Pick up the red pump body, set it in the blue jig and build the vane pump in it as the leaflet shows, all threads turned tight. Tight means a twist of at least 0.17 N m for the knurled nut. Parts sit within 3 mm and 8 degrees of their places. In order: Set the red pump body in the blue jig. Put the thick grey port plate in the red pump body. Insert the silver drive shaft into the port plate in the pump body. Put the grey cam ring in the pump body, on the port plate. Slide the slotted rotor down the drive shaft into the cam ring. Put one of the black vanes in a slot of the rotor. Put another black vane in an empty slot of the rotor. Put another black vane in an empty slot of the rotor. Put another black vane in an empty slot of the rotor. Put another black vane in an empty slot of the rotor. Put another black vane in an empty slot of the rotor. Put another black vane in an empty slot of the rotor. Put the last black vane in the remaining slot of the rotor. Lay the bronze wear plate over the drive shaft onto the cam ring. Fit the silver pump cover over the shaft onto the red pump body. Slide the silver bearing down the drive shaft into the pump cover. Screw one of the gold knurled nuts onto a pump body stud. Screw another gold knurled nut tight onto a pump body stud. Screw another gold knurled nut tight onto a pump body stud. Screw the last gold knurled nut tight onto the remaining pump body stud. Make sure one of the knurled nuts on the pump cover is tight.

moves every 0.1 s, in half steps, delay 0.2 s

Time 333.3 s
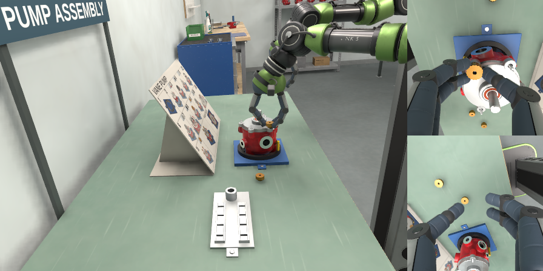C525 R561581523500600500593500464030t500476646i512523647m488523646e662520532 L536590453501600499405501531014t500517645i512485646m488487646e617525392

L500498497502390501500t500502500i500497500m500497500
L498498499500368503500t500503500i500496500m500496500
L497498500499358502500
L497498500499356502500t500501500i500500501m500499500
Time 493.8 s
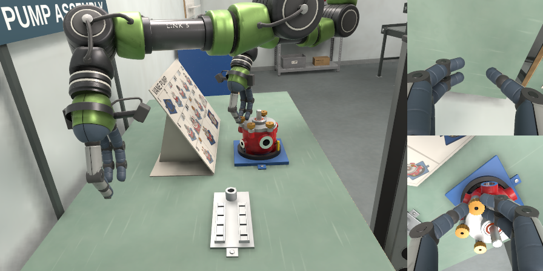C525 R517590467500600500547500588017t500482644i512516646m488516646e604531518 L451571357500600500502500400030t500524645i512477647m488477646e534512400

R503498500500356500500t500500501i500498500m500498500
R503496500498354499500t500503501
R504496501498360499500
R503496500498430499500t500501500i500501500m500499500
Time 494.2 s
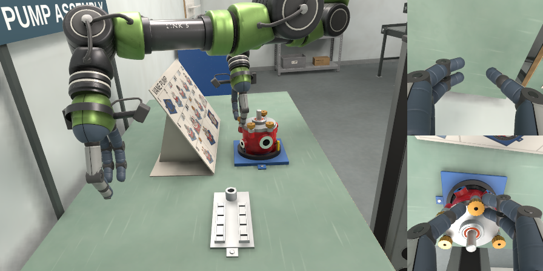C525 R518590466499600501470499595021t500479645i512517646m488517646e592529514 L451571357500600500502500400030t500524645i512477647m488477646e534512400

R503498500500520497500t500504498i500497499m500497499
R502498501500594497500t500508496i500493497m500493497
R503498503498630499500t500509497m500492497
R503498503498642499500t500506498i500495499
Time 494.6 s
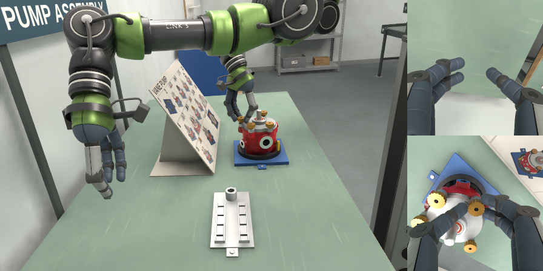C525 R517590466499600500442500582016t500482645i512515646m488516647e590528513 L451571357500600500502500400030t500524645i512477647m488477646e534512400

R503496503499644502500t500507498m500492498
R503496500499642502500t500509497i500494498m500492497
R503498500499638502500t500509497i500494498
R503496500497576503500t500504499i500498499m500497499
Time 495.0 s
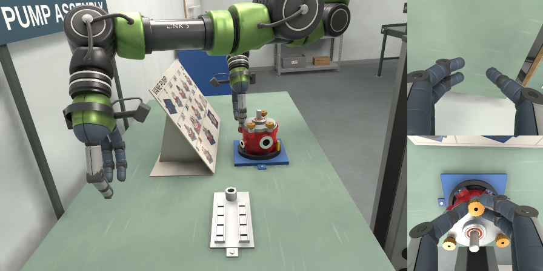C525 R517590467501600501519499598014t500483644i512514646m488515646e602531517 L451571357500600500502500400030t500524645i512477647m488477646e534512400

R503496500497490503500t500499500i500501500m500501500
R506498500500414503500t500498500i500502500m500502500
R503498500502374501500t500497500i500503500m500503500
R503498500500360500500t500497500m500504500
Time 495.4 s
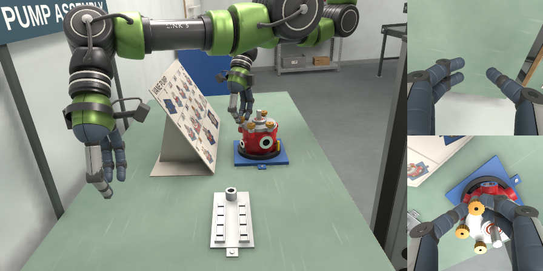C525 R517590467500600500550500587016t500482645i512515646m488516646e604531518 L451571357500600500502500400030t500524645i512477647m488477646e534512400

R503498500498356499500t500499501i500500501m500500501
R502498501498354499500t500503501i500498501m500497501
R503498503498354499500m500497500
R504496501498412499500t500501500
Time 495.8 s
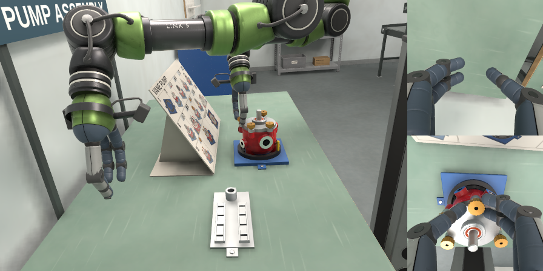C525 R517590466499600501463499593020t500480645i512517647m488518647e592529514 L451571357500600500502500400030t500524645i512477647m488477646e534512400

R504496501500502497500t500504498i500496498m500496498
R503498500501584498500t500508496i500493497m500493497
R503498503500626500500t500505498i500495498m500494498
R503498503499640502500t500506498m500494498
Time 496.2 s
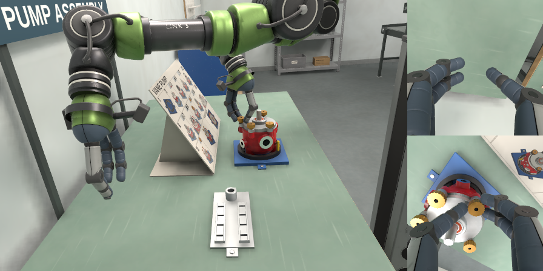C525 R517590466499600500440500580016t500482645i512515646m488516647e589528513 L451571357500600500502500400030t500524645i512477647m488477646e534512400

R503496503497644500500i500496499m500493498
R502498501497644500500t500508497i500495498m500493497
R503498500497642500500t500509496i500494497m500492497
R503496500497592503500t500505499i500497499m500496499
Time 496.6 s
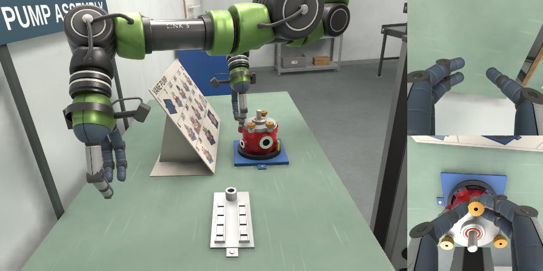C525 R517590467500600501514499599014t500483645i512514646m488515646e601531517 L451571357500600500502500400030t500524645i512477647m488477646e534512400

R504496498499506504500t500499500i500501500m500501500
R506498500500428503500t500498500i500502500m500502500
R504498501502380501500t500497500i500503500m500503500
R503498500500362500500t500497500i500503500m500504500
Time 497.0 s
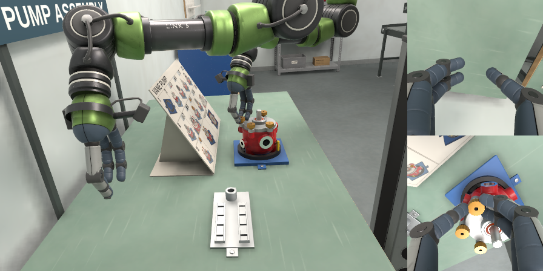C525 R517590466500600500552500585016t500482645i512515646m488516646e604531518 L451571357500600500502500400030t500524645i512477647m488477646e534512400

R500498500497356500500t500498500
R500498500498354499500t500503501i500498501m500497501
R502498501498354499500t500503501
R504496501500396497500t500504500i500497500m500497500
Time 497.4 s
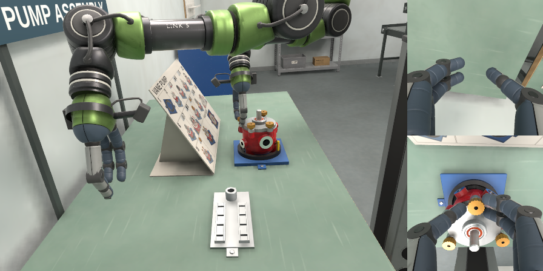C525 R518590466499600501477499597023t500479645i512518646m488519646e593529514 L451571357500600500502500400030t500524645i512477647m488477646e534512400

R504496501500484497500i500497499m500497499
R503498503501568498500t500506498i500495498m500494498
R503498503500620500500t500510496i500492497m500491496
R503498503500640500500t500505498i500497499m500494498
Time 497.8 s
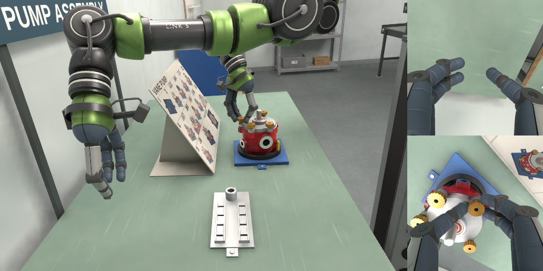C525 R517590466500600500443500582016t500482645i512515646m488516647e589527512 L451571357500600500502500400030t500524645i512477647m488477646e534512400

R503496503497644500500t500506498i500497499
R503496500497644500500t500507498i500496499m500494498
R503496500497642503500t500509496i500495498m500493497
R503496500497608503500t500505498i500497499m500496499
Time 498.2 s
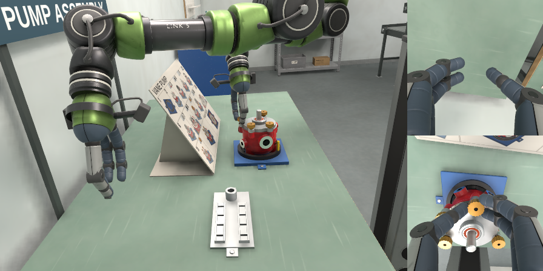C525 R517590467501600501510499599015t500483645i512514646m488515646e600531517 L451571357500600500502500400030t500524645i512477647m488477646e534512400

R503496500497524503500t500501500i500499500m500499500
R506498500499442502500t500498500i500501500m500501500
R504498501502386501500t500497500i500502500m500503500
R503498500502364501500t500496500i500503500m500504500
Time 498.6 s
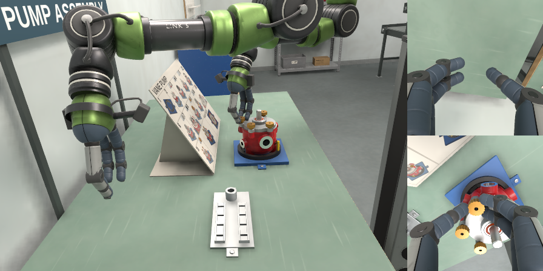C525 R517590467500600500554500584016t500482645i512515646m488516647e605531518 L451571357500600500502500400030t500524645i512477647m488477646e534512400

R501498498499358502500t500497500i500503500m500504500
R501498498497356500500t500504501i500499500m500497500
R502498501498354499500t500504500i500500501
R503496503500382497500t500505500i500500501
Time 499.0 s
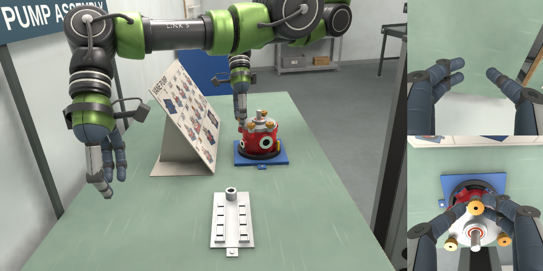C525 R518590466499600501481499598023t500478645i512518647m488519647e594529515 L451571357500600500502500400030t500524645i512477647m488477646e534512400

R504496501500466497500t500502499i500497499m500498499
R502498501500554497500t500506497i500493497m500495497
R503498503500614500500t500509496i500491497m500492497
R503498503500636500500t500506498i500496499m500494498
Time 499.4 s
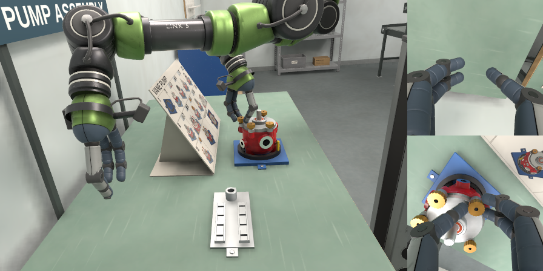C525 R518590466499600500436500577017t500482645i512516647m488517647e588527512 L451571357500600500502500400030t500524645i512477647m488477646e534512400

R503496503499642502500t500507498i500496499m500493498
R502496501497644500500t500508497i500494498m500492497
R502498501499642502500t500510496i500493497m500492497
R503496500497620503500t500507497i500495498m500494498
